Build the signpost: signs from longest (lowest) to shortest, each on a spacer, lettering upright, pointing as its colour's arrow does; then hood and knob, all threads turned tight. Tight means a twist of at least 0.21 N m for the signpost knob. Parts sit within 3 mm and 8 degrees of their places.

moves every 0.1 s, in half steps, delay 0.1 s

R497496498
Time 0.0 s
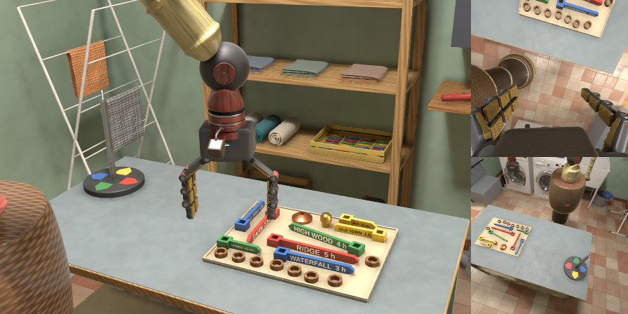C523 R492627477500600500598500482132e420482477

B500497500
B501488500
B502476500
B503464500
B504456500
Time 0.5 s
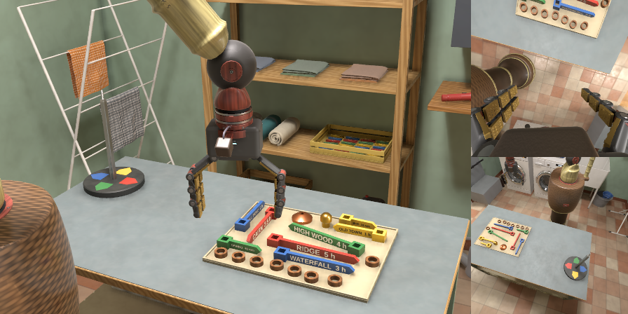C523 R497627476501600500598499482132e425482477

B505452500
B505452500
B504456500
B503463500
B502473500
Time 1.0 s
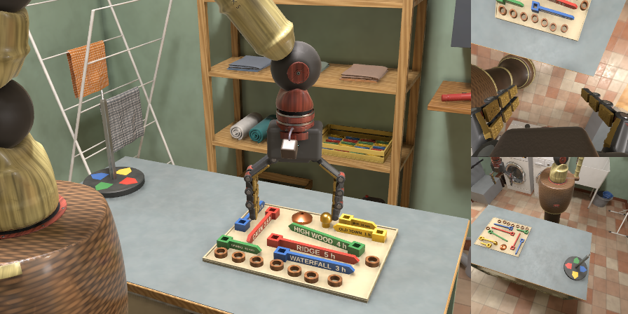C523 R522628474500600500598500482132e448482475

B501485500
hold
hold
hold
hold
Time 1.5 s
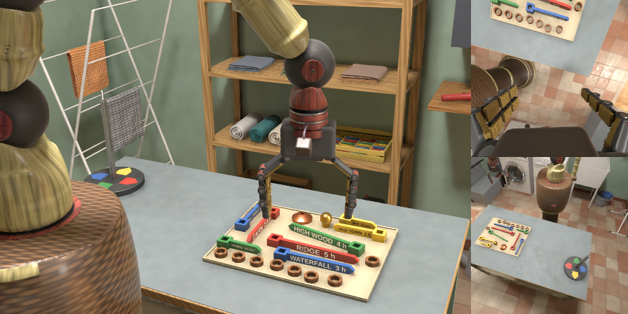C523 R526627474500600500598500482132e454481474

hold
hold
hold
hold
R496496500
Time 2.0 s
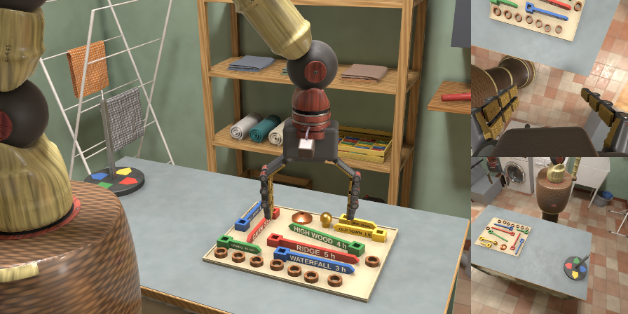C523 R527627474500600500598500482132e455482474

R498496511
R503498527500502500500
R506498554500506500500
R507500580500506500500
R509498604500508500500
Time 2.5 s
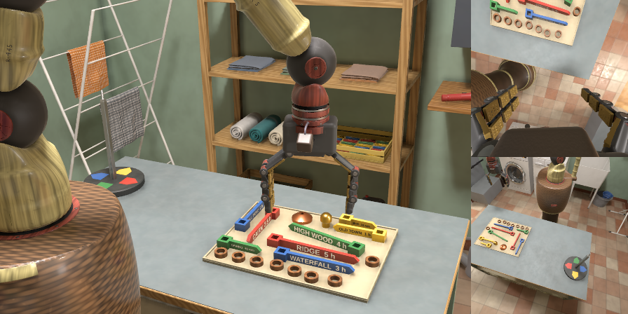C523 R528627482500600500598500480132e456482477

R510498619501510498500
R512498627501510498500
R512500627503510499500
R513498625503510499500
R513498625503510499500
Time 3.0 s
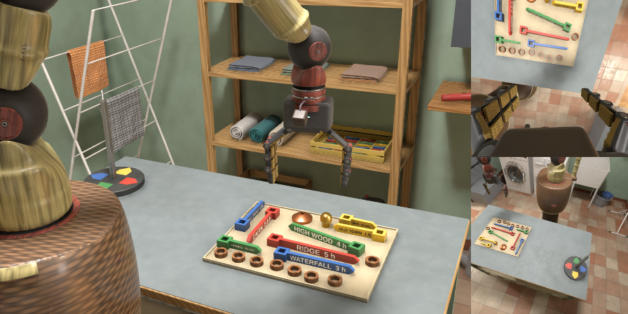C523 R531628513500600499596500471132e459485491

R512498627503510499500
R512498627503510499500
R514498628503508499500
R512498627503508499500
R514498628503510499500
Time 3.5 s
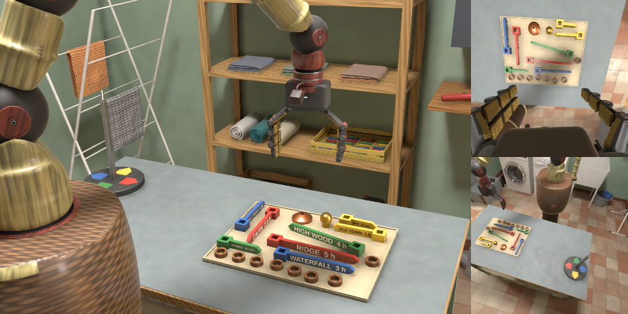C523 R535628546500600499593500463132e463492506

R512498623503510499500
R512498611503510499500
R509498593503508499500
R506496566
R502496540503502499500
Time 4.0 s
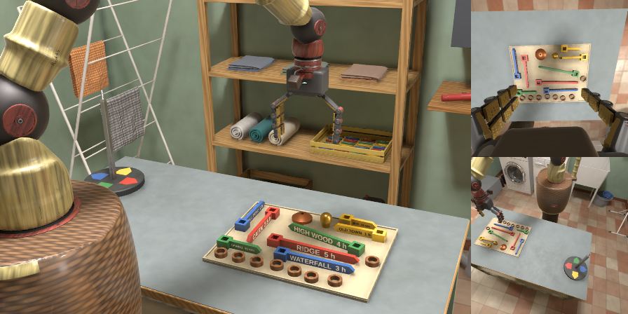C523 R538629575500600499590500455132e466502522

R500496516
hold
hold
hold
hold
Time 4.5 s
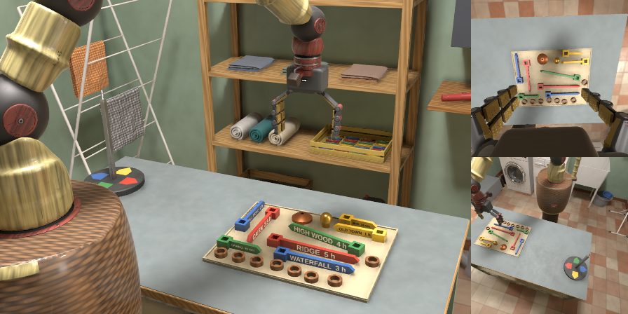C523 R539629578500600500589500455132e467504525

hold
R497494498
R495492497
hold
hold
hold
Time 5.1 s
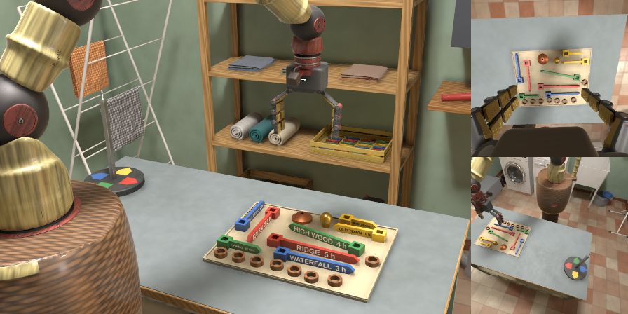C523 R539628578500600500589500455132e467503524

R501502494500494500497
R506508490500486500489
R513520482500474500500
R520530474500462500477
R524542467500450500500
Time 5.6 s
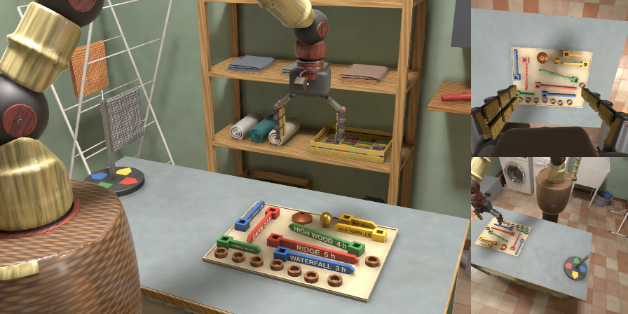C523 R541631576500600500594500467132e468505524

R528550463500442500466
R530554464501438498500
R529554461501438498467
R530552464501438498500
R529552461498438499473
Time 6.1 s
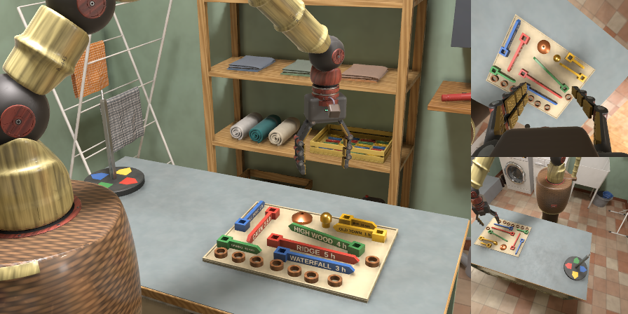C523 R549645567499600500598500519095e476513523

R531554462498438499500
R531554462501438498479
R532554461501438498500
R534556457501438498483
R539556453501444498500
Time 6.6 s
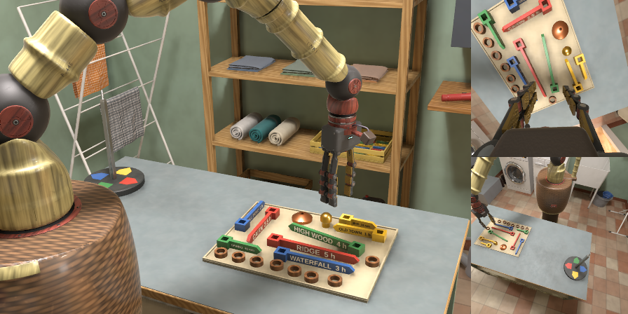C523 R558660558500600500573500568057e484524520

R541558450500450500494
R544554447500462500500
R547550446501474498500
R543540449501486498500
R535530456499494497500
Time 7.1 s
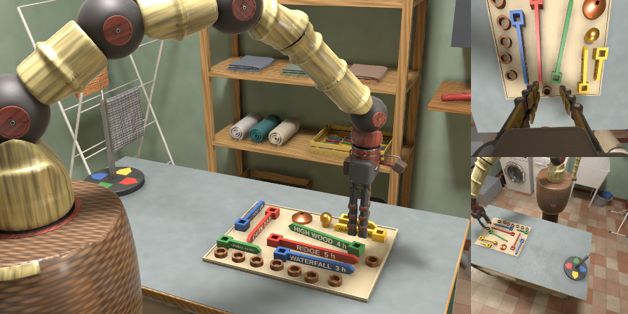C523 R570675545499600500545500589047e494538515

R523518469499498497500
R514510480
R505502491
hold
R498496499500500500500
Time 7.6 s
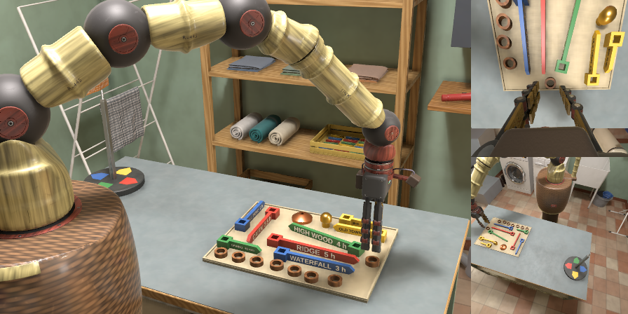C523 R575680540500600500543500590047e498544511

hold
hold
hold
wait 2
R496504500
R495514501
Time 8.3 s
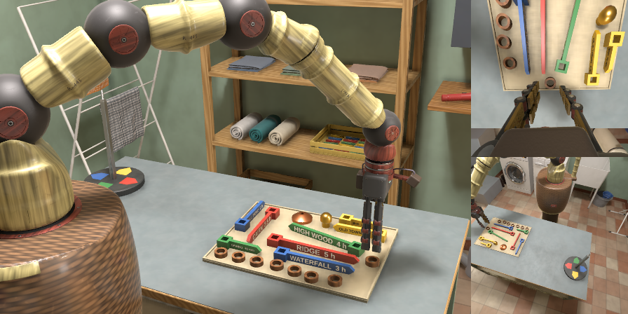C523 R575680540500600500543500590047e498544511

R495532501
R495544501
R496550500
R497544501
R498530499
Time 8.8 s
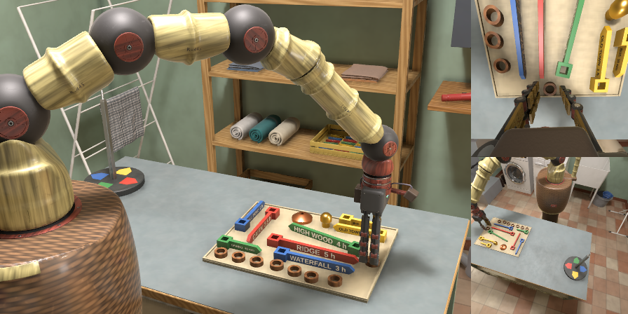C523 R574690540500600499543501590047e499552512

R497514498
R497502498
hold
R497498498
R497498498500500500483
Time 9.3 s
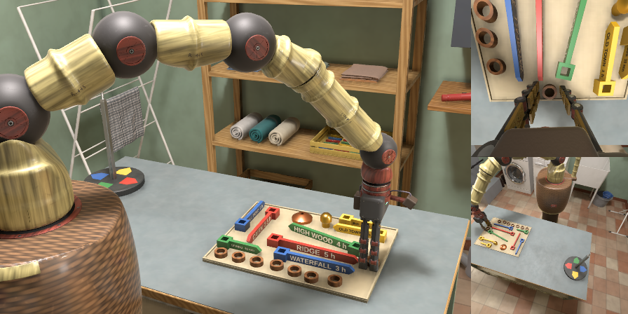C523 R574694540500600500543500590047e500555512

hold
hold
hold
hold
hold
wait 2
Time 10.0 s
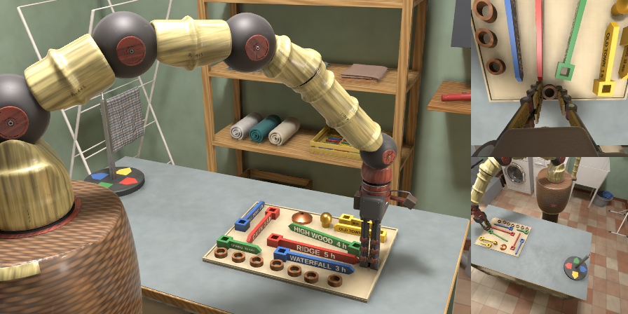C523 R574694541500600500543500590031e500555512

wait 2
R497488498
R497476498
R499454502
R497436510
R495426529
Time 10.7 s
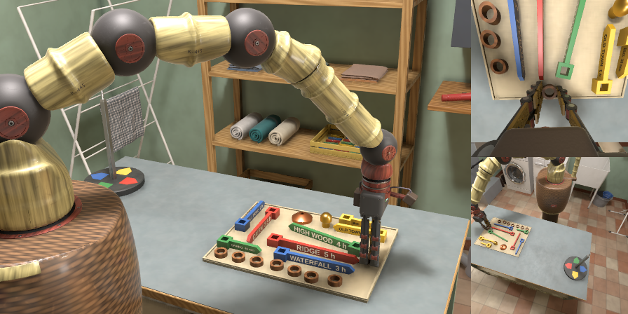C523 R574690540500600500543500590031e499552512

R489426551
R484436579
R478446598
R466454610
R458456612
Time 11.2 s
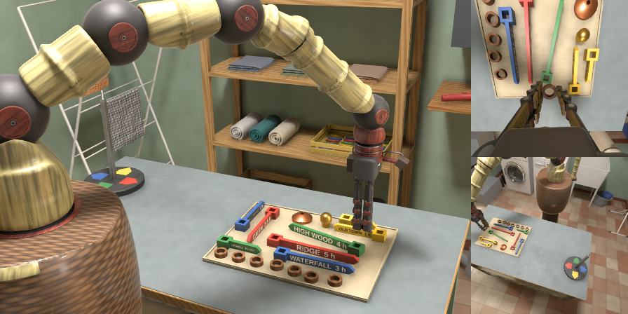C523 R571674556500600500543500590031e494543520

R443456606
R430452596
R418448586
R407450578502498501500
R398452568
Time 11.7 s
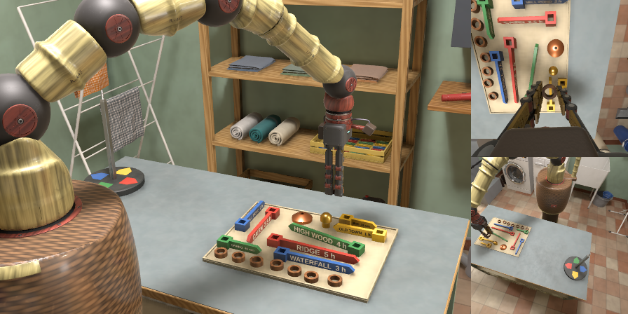C523 R557663583500600499543500590031e484535533

R394452563
R392450558
R388450553
R387450552
R387452552
